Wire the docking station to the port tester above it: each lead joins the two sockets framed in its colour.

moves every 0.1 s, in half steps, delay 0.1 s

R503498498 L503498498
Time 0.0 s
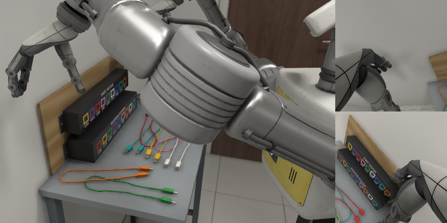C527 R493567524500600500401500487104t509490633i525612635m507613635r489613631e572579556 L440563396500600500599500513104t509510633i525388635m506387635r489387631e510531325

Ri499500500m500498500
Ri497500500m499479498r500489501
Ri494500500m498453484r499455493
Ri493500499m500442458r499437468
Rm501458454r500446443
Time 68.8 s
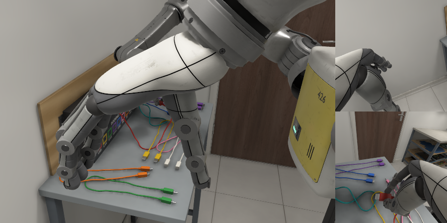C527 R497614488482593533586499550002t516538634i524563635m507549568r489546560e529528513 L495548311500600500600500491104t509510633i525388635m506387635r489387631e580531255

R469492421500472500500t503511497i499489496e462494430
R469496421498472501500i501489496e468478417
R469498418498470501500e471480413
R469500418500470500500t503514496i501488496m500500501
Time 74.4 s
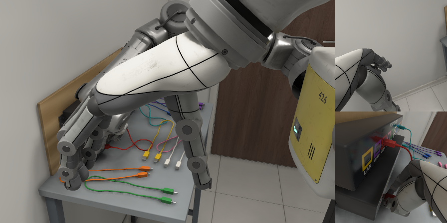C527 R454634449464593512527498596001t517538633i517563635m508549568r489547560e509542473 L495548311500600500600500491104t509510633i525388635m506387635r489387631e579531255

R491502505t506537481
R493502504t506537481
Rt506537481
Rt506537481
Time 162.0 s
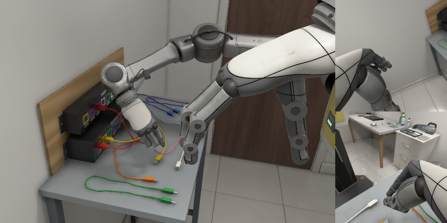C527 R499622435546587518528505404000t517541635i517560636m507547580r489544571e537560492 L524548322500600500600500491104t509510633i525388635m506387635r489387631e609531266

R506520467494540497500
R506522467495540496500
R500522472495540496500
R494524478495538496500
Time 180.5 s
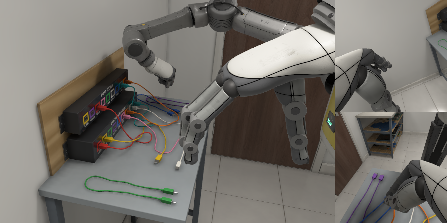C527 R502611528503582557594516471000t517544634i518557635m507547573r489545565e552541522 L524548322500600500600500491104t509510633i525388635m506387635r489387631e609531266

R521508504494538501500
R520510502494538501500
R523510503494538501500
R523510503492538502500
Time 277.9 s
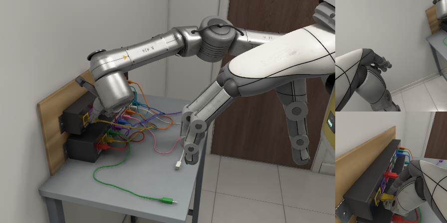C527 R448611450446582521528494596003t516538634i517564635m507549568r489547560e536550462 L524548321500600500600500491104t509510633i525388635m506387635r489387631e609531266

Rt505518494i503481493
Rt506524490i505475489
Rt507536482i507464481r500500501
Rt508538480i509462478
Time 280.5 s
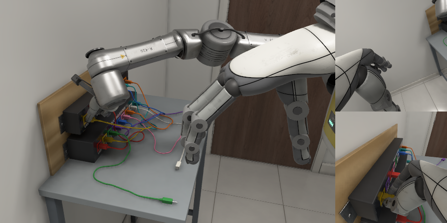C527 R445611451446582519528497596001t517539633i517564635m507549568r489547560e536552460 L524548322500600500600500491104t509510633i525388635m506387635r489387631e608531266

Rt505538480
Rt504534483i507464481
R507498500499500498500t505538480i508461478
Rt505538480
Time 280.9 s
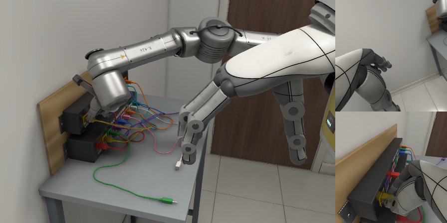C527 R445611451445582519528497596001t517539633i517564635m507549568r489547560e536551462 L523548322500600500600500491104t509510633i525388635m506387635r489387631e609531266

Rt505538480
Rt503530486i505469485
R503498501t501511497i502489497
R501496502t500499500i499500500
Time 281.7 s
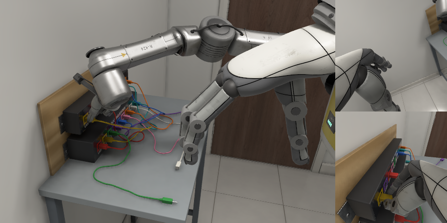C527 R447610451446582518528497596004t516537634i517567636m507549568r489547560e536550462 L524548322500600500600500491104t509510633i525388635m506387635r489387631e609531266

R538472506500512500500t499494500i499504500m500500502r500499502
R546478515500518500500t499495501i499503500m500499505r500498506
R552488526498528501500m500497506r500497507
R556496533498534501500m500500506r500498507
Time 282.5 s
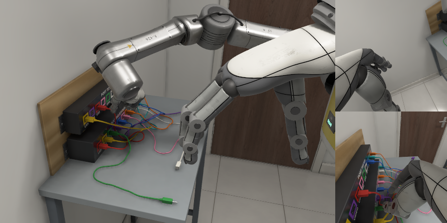C527 R466606460455582536560498580010t516532634i516570635m507547575r489543570e536543471 L524548322500600500600500491104t509510633i525388635m506387635r489387631e609531266

R561514541500542500500m500500502e501492506
R559514542499542498500m500500502e502492508
R558514541499542498500m500500502e504492511
R558516541497542499500m500500502e500502523
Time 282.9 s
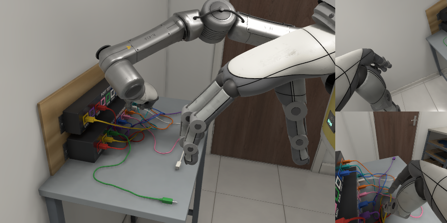C527 R479609468467582547580498560010t516532634i516570635m507547578r489544571e537539474 L524548322500600500600500491104t509510633i525388635m506387635r489387631e609531266

R558518541497542499500m499500502
R558518541499540498500
R558520541500540500500
R555520540500540500500m500501501
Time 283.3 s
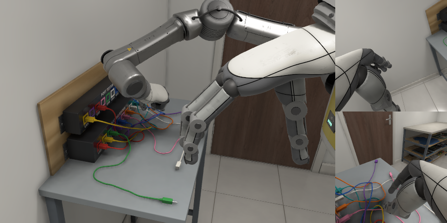C527 R490612476481582554594499535010t516532634i516570635m506546579r489544571e538539481 L524548322500600500600500491104t509510633i525388635m506387635r489387631e609531266

R555522540500542500500
R555524540499542498500
R555524540497540499500
R556524542498540501500
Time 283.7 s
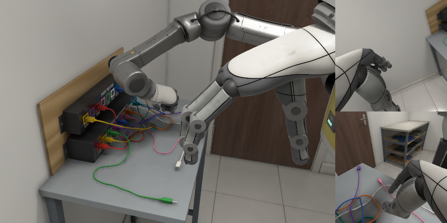C527 R502617484497582557600499507010t516532634i516570635m507547580r489544571e539542493 L524548322500600500600500491104t509510633i525388635m506387635r489387631e609531266

R556524542500540500500
R553524541500540500500
R553528541500540500500
R553530541498540501500
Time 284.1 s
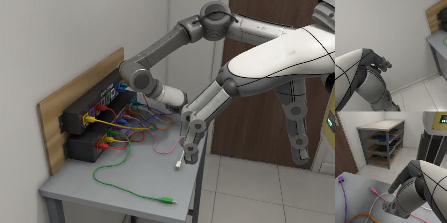C527 R514622492512582556598500479011t516532634i516570635m507547580r489544571e543545506 L524548322500600500600500491104t509510633i525388635m506387635r489387631e609531266

R553532541497540499500
R551532540500540500500e527516556
R542534538500536500500
R532532535500530500500
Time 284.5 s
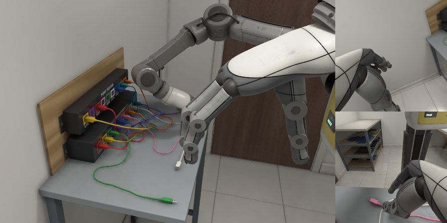C527 R524629500527582551588501452011t516532634i516570635m507547580r489544571e549549520 L524548322500600500600500491104t509510633i525388635m506387635r489387631e609531266

R516532532500520500500
R503528526498512501500
R497520518
R494512510
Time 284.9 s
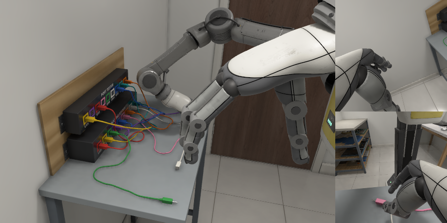C527 R527636505534582546581500441011t516532634i516570635m507547580r489544571e552553526 L524548322500600500600500491104t509510633i525388635m506387635r489387631e609531266

hold
R501500502
hold
hold
R505502501
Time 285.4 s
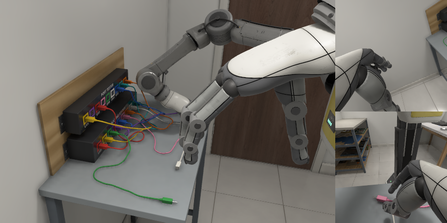C527 R526637506533582546581500441011t516532634i516570635m507547580r489544571e552554526 L524548322500600500600500491104t509510633i525388635m506387635r489387631e609531266

R511504503500498500500
R517510506502494499500
R520512507502492499500
R518516508
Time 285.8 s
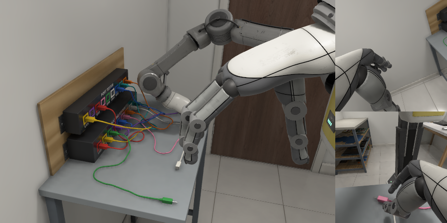C527 R528638507533582547582500442011t516532634i516570635m507547580r489544571e552554527 L524548322500600500600500491104t509510633i525388635m506387635r489387631e609531266

R514516508500498500500
R508518507
R506516506
R505512504
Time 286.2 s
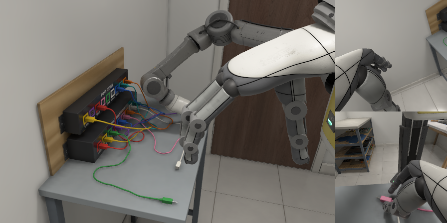C527 R530641508532582548583500445011t516532634i516570635m507547580r489544571e553555528 L524548322500600500600500491104t509510633i525388635m506387635r489387631e609531266

R505506504
R504502502
Rt500499500
Rt500500501
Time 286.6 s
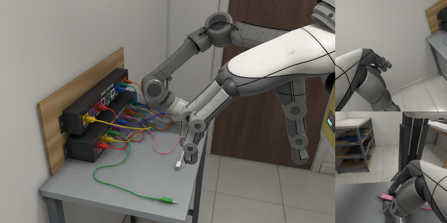C527 R531643509532582548583500444010t516532634i516570635m507547580r489544571e553556528 L524548322500600500600500491104t509510633i525388635m506387635r489387631e609531266

Rt500503500i500496500
Rt500504500
Rt501505500i500496500
Ri501496500
Rt501504500i501496500
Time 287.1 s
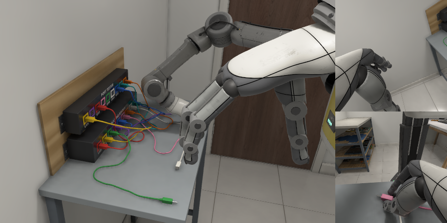C527 R531643509532582548583500444006t516535634i517567635m507547580r489544571e553556528 L524548322500600500600500491104t509510633i525388635m506387635r489387631e609531266

Rt501504500i501496500
Rt501505500i500496500
Rt500505499i500496499
Rt501515494i502485494m500500497r500500498
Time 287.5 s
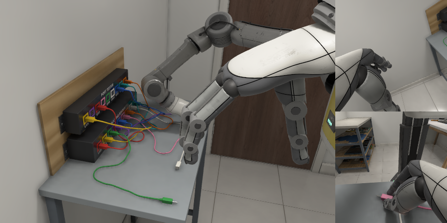C527 R531643509532582548583500444001t516538635i517563636m507547580r489544571e553556528 L524548322500600500600500491104t509510633i525388635m506387635r489387631e609531266

Rt502525489i504476489r500500497
Rt502524490m500500496r500500497
Rt501515495i501486495m500500497r500500497
R502494499t501510497i497489496m500500497r500500497
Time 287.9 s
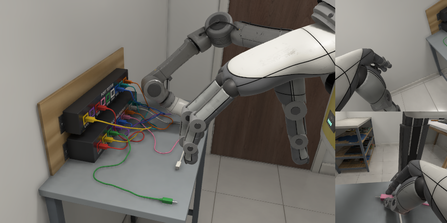C527 R531643509532582548583500444000t517540634i523562635m507547577r489544568e553557528 L524548322500600500600500491104t509510633i525388635m506387635r489387631e609531266

R500486496t501510497m500500497r500500497
R496474493m500500497r500501497
R493468488m500500497r500501497
R495468487
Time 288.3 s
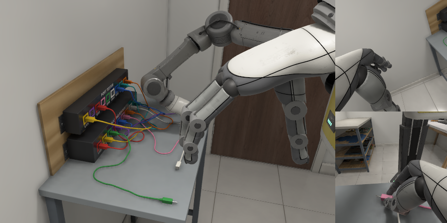C527 R530641508532582548583500445000t517539634i518562635m507548573r489544565e553555528 L524548322500600500600500491104t509510633i525388635m506387635r489387631e609531266

R496474489i501489496m500500497r500501497
R497486495
Rm500500497r500501498
hold
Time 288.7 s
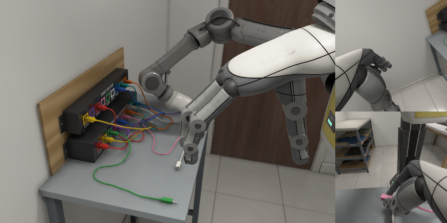C527 R529636506532582548583500444000t517539634i518562635m507548570r489545561e552553527 L524548322500600500600500491104t509510633i525388635m506387635r489387631e609531266

hold
R500494500500496500500
R495490496500490500500
R486482492500484500500
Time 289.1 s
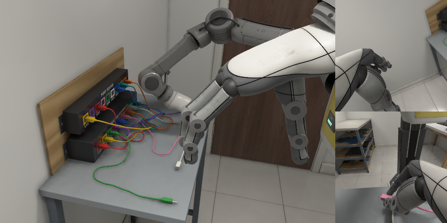C527 R529636506531582548584500445000t517539634i517562635m507548568r489546560e552553526 L524548322500600500600500491104t509510633i525388635m506387635r489387631e609531266

R479476487500476500500
R469468483500468500500
R466464480500464500500
R463462480500462500500
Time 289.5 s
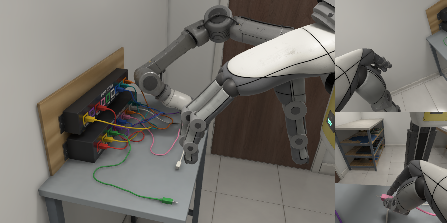C527 R524631503523582553591500460000t517539634i517562635m507548568r489546560e549550521 L524548322500600500600500491104t509510633i525388635m506387635r489387631e609531266

R463464480500460500500
R460466479500460500500
R459466480500460500500e482476448
R459468480500460500500t501511496m500501499r500501500e484474447
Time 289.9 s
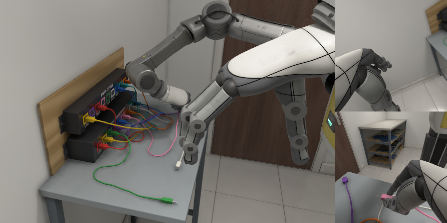C527 R515624499508582557599500486000t517539634i517562635m507548568r489546560e545545512 L524548322500600500600500491104t509510633i525388635m506387635r489387631e609531266

R459468480500460500500t501511496
R459470480500462500500t501511496
R459472480500462500500t501511497
R459474480500460500500t502513496i502488495
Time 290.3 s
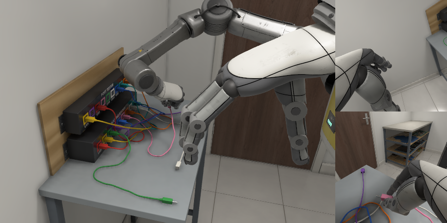C527 R505618494493582556599499514000t517539634i517562635m507549567r489547560e543540503 L524548322500600500600500491104t509510633i525388635m506387635r489387631e609531266

R457474481501460502500t502513496
R457472481501460502500t502513496
R457474481500460500500t502516494i502486494
R457476481500460500500t502519493i503483493
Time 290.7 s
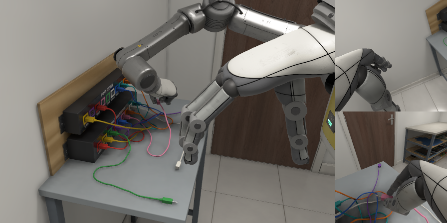C527 R495613490477582552591499541000t517539634i518562635m507549567r489547560e542535496 L524548322500600500600500491104t509510633i525388635m506387635r489387631e609531266

R455478482500460500500t502516494i503485494
R454478480501460502500t502518493i503483493
R454480480501462502500t502520492i502480491
R454484480500462500500t503523491i503477490
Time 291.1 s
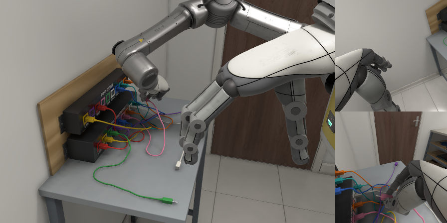C527 R484608485464582544576498565000t517540634i519562635m507549567r489547560e542531491 L524548322500600500600500491104t509510633i525388635m506387635r489387631e609531266

R452486481500460500500t503525489i505475488
R453490483500460500500t503525489
R454496485501460502500t503525489
R457506490501462502500t503525490
